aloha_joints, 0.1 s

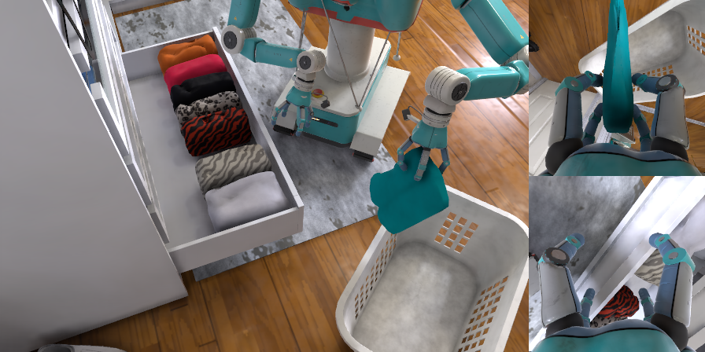R joints 48 17 -63 109 -2 -104 121, 409 -57 310, 45 -11 -89, 59 -71 39, 110, tips 0 -62 123, 62 0 123, 0 61 123, -61 0 123. L joints 59 64 -21 107 -124 91 -135, 610 360 525, 40 3 -92, -91 -9 -40, 54, tips 0 35 122, 32 0 122, 0 -32 122, -35 0 122. Torso joints 35. Camera 1329 328 1398, -51 -28 -81, -43 90 -4
[1.025, 1.124, -0.358, 1.863, -2.159, 1.592, -2.357, 0.42, 0.000, 0.035, 0.122, 0.032, 0.000, 0.122, 0.000, -0.032, 0.122, -0.035, 0.000, 0.122, 0.829, 0.298, -1.100, 1.907, -0.032, -1.809, 2.120, 0.87, 0.000, -0.062, 0.123, 0.062, 0.000, 0.123, 0.000, 0.061, 0.123, -0.061, 0.000, 0.123, 0.035]

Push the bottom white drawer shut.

[0.968, 1.200, -0.368, 1.803, -2.189, 1.500, -2.542, 0.31, 0.000, 0.004, 0.108, -0.010, 0.000, 0.096, 0.000, 0.010, 0.096, 0.008, 0.000, 0.097, 0.777, 0.261, -1.181, 1.781, -0.128, -1.732, 2.202, 0.87, 0.000, -0.061, 0.123, 0.061, 0.000, 0.123, 0.000, 0.062, 0.123, -0.061, 0.000, 0.123, 0.034]
